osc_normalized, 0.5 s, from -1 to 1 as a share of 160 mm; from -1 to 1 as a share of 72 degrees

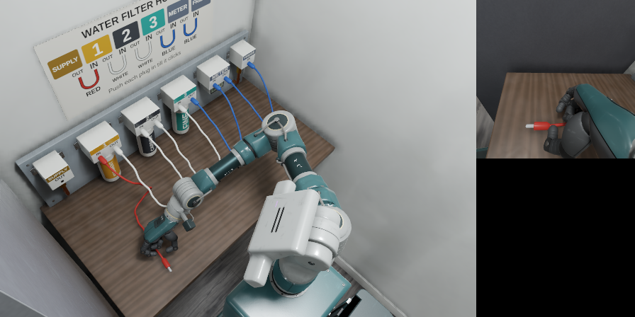R 382 87 820, -36 20 -91, 48 88 0, 14, tips 17 26 106, 17 67 107, 7 43 74, -10 40 66, -22 39 59. Base. Camera 29 258 1916, 34 -45 -83, -71 -70 9

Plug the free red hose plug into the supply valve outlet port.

[0.004, -0.001, -0.002, 0.000, 0.000, 0.000, 0.71, 0.000, 0.000, 0.000, 0.000, 0.000, 0.000, 0.000, 0.000, 0.000, 0.000, 0.000, 0.000, 0.000, 0.000, 0.000, 0.000, 0.000, 0.000]
